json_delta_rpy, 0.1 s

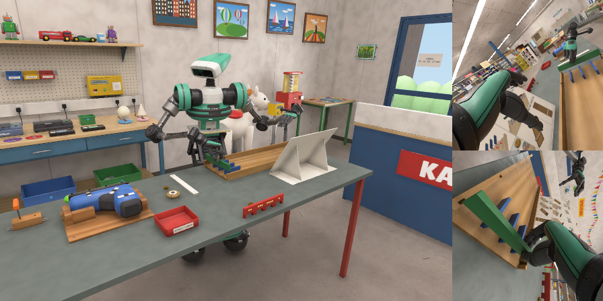R 434 -81 90, 47 22 -86, -23 97 12, 7, tips 14 35 124, 24 57 126, 6 58 125, -10 43 56, -22 42 51. L 397 364 241, 32 -47 -82, -47 67 -57, 96, tips 15 12 123, 21 -106 124, 4 -106 125, -13 -107 122, -28 -104 102. Base. Camera 1901 -610 697, -88 34 -33, 36 93 2

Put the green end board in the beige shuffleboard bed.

{"right": {"position": {"x": 0.1, "y": -0.6, "z": -2.1}, "rotation": {"roll": 0.2, "pitch": -0.1, "yaw": -0.1}, "grip": 0.00}}
